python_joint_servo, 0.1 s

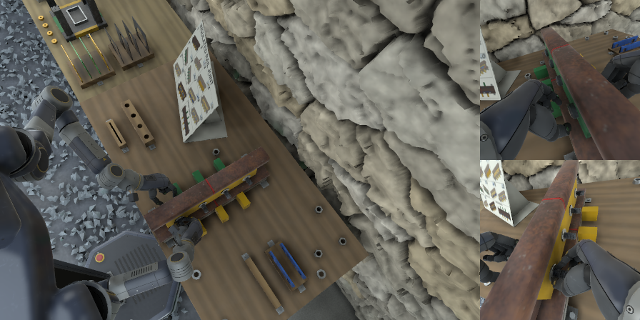R joints 53 -22 -42 109 28 -76 1, 357 -39 88, -19 71 -68, 97 1 -26, 7, tips 14 31 124, 15 62 126, 6 43 73, -10 41 65, -21 39 58. L joints 63 59 -138 118 -10 -48 113, 357 61 91, 4 -44 -90, -100 0 -4, 25, tips 15 -19 124, 15 -74 125, 6 -43 73, -10 -40 65, -22 -40 58. Torso joints 669. Base. Camera 321 -341 1286, 27 30 -91, 83 -55 7
right.servo_j([0.932, -0.384, -0.728, 1.909, 0.495, -1.323, 0.026])
right.gripper.move(0.007)
right.move_thumb(0.014, 0.031, 0.124)
right.move_index(0.015, 0.062, 0.126)
right.move_middle(0.006, 0.043, 0.073)
right.move_ring(-0.010, 0.041, 0.065)
right.move_little(-0.021, 0.039, 0.058)
left.servo_j([1.097, 1.029, -2.409, 2.059, -0.180, -0.842, 1.968])
left.gripper.move(0.025)
left.move_thumb(0.015, -0.019, 0.124)
left.move_index(0.015, -0.074, 0.125)
left.move_middle(0.006, -0.043, 0.073)
left.move_ring(-0.010, -0.040, 0.065)
left.move_little(-0.022, -0.040, 0.058)
torso.move(0.669)
base.move(0.000, 0.000, 0.000)

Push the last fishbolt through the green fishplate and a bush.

right.servo_j([0.933, -0.382, -0.724, 1.911, 0.498, -1.329, 0.024])
right.gripper.move(0.005)
right.move_thumb(0.015, 0.032, 0.124)
right.move_index(0.015, 0.061, 0.126)
right.move_middle(0.006, 0.044, 0.072)
right.move_ring(-0.010, 0.041, 0.064)
right.move_little(-0.021, 0.039, 0.059)
left.move_middle(0.006, -0.043, 0.074)
left.move_little(-0.021, -0.039, 0.059)
